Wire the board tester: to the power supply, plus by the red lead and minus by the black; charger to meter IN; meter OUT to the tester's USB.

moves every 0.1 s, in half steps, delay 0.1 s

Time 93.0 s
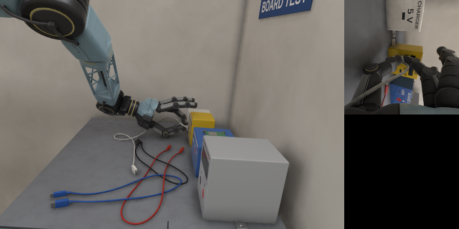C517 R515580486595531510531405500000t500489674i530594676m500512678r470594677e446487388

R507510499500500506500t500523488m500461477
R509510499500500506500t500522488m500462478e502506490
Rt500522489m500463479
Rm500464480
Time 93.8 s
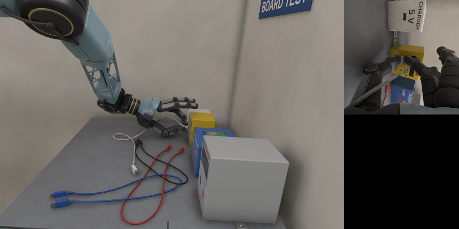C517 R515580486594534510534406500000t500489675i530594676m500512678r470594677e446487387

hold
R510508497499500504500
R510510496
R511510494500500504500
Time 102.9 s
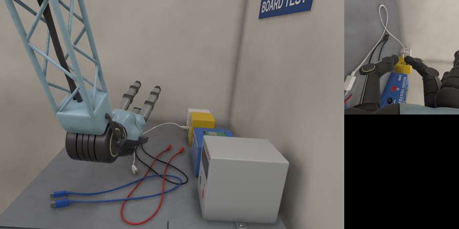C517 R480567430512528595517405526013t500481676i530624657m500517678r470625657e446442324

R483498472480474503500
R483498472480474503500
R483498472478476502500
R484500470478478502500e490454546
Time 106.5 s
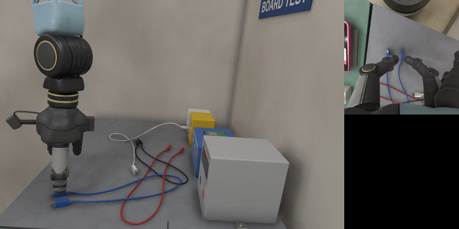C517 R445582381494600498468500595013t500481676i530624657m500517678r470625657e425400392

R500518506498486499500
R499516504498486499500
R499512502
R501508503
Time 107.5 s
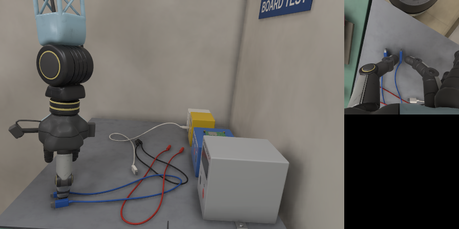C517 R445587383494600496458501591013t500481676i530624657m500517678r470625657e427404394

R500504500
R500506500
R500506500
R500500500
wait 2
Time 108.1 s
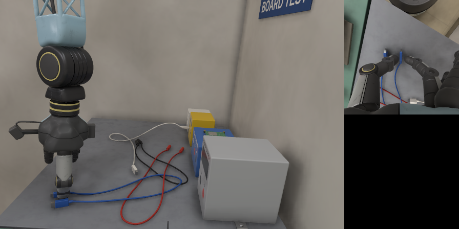C517 R445588383494600496458501591013t500481676i530624657m500517678r470625657e427405395

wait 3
R501500498
R501500496
hold
R501502498
hold
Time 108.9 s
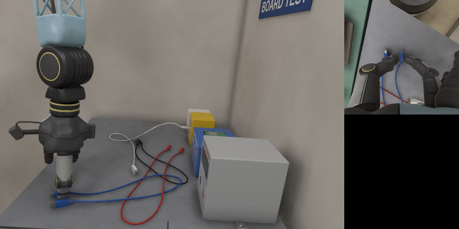C517 R445588382494600496458501591013t500481676i530624657m500517678r470625657e427405394

Rt500499500
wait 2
Rt500503500m500497500
Rt500505500m500495500
hold
Rt500505500m500495500
Rt500505500m500495500
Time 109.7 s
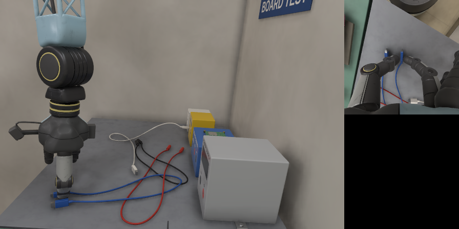C517 R445588382494600496458501591006t500484676i530624657m500513678r470625657e427405394

Rt500501500m500499500
Rt500503498i500499502m500494497r500499501
Rt500505497i500496504m500491495r500494505
Ri500493506m500491496r500491507
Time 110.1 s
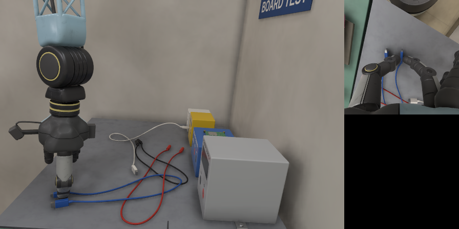C517 R445588382494600496458501591003t500485676i530625657m500512678r470624658e427405394

Rt500506498i500493506r500492507
Ri500492506r500492506
Ri500492506r500492506
Ri500492506r500492505
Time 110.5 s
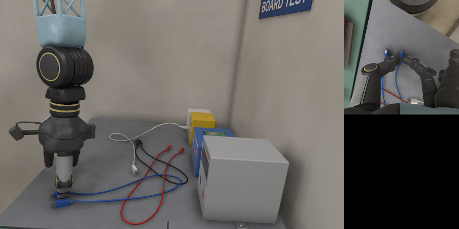C517 R445588382494600496458502591002t500486675i530617663m500511677r470615665e427405394

Ri500492505r500492505
Ri500492505r500493504
Rt500507497i500492505m500490496r500493504
Ri500492504m500489496r500494503
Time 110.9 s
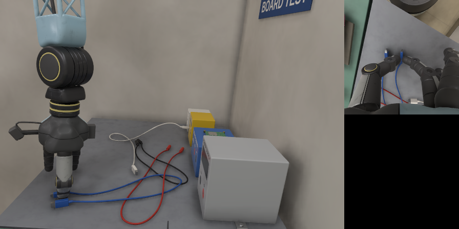C517 R445588382494600496458502591002t500486675i530606671m500511678r470604672e427405394

R498498499r500495503
R500494500i500496502r500496502
R500488500i500495502r500496501
R500482500
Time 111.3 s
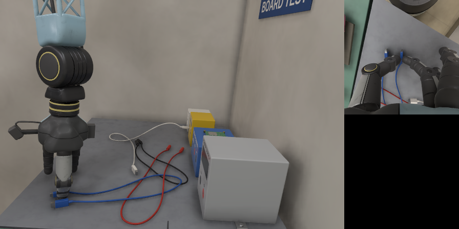C517 R445587382494600496458501591002t500486675i530599675m500511678r470598675e426404394

R499476502r500497501
R499468502
R500472500
hold
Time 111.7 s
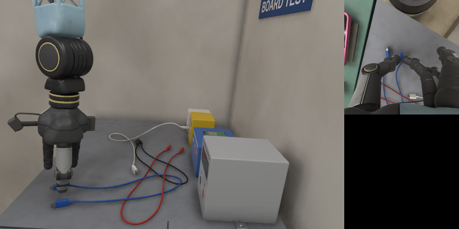C517 R445581382495600496458501591002t500486675i530595676m500511678r470595676e423399396

hold
hold
hold
R518486509506512500500
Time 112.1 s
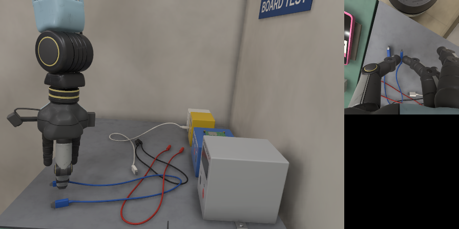C517 R445580382494600496458501591002t500486675i530595676m500511678r470594676e422399396

R538476517513526499500
R546472518516532498500
R544474520516530498500e509482445
R543474521516530498500e508482441
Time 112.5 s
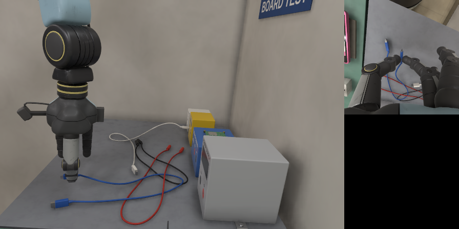C517 R453576386496600505476494597002t500486675i530595676m500511678r470594676e423395387

R546474520517532496500e508484441
R544476520519532497500
R543478521519530495500
R543478521519530495500
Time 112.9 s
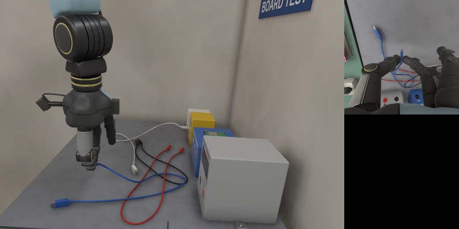C517 R462571390501598518498482598002t500486675i530595676m500511678r470594676e424392376

R544478520519530495500
R544482520518530492500
R540484518518530492500
R531488514516524493500
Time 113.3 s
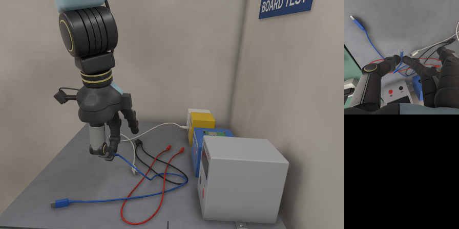C517 R472566395512595529519469593002t500486675i530595676m500511678r470594676e426392360

R522492511510516496500
R518496509508512497500
R517498511508512497500
R514498508508512497500
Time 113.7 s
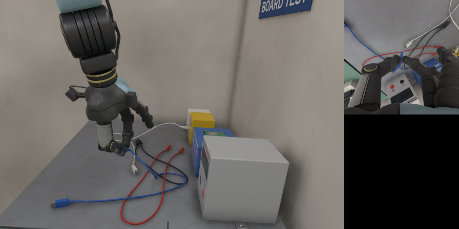C517 R478565398519592534530462587002t500486675i530595676m500511678r470594676e428395345

R507504505505510498500
R507502505505508498500e513566354
R517492507506510496500e505570362
R519488506508510497500e499558394
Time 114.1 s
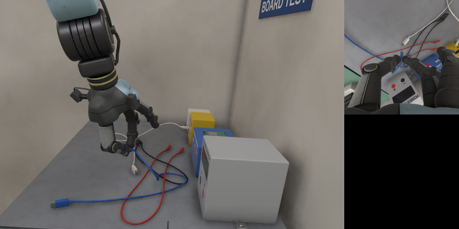C517 R480565399523591535536458584002t500486675i530595676m500511678r470594676e430407317

R515492506508508497500e500546429
R512496507506508496500e500538451
R518498509507512494500e503546449
R526498515511522494500e505574433
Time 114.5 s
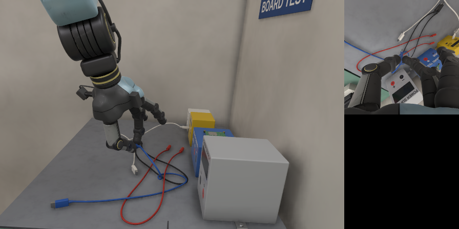C517 R484563400528588537541454579002t500486675i530595676m500511678r470594676e430416305

R539496522514530491500e506600421
R542496523515532489500e505618422
R542496525513534488500e506622436
R540500524513534488500e508616458
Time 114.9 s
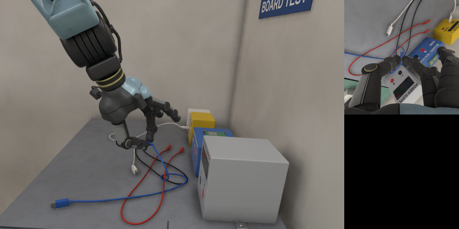C517 R491562404540584538552445566002t500486675i530595676m500511678r470594676e430431294

R542502525513534488500
R542504525511534487500
R541504527511534489500
R540506529511534489500
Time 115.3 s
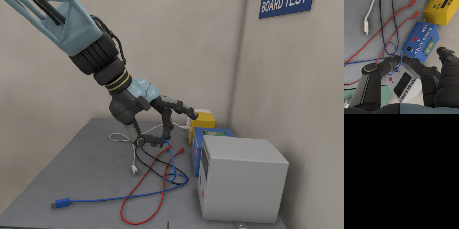C517 R502562409557576532562435543002t500486675i530595676m500511678r470594676e433458289

R540508529508536490500e526560543
R539510526506536490500e530546555
R540508529506536491500
R540508529506536491500
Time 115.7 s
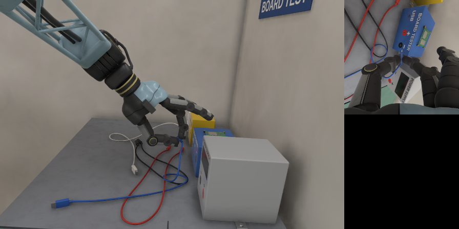C517 R512563414569570519567428521002t500486675i530595676m500511678r470594676e439469299

R533508524503530493500
R517506516501516496500
hold
hold
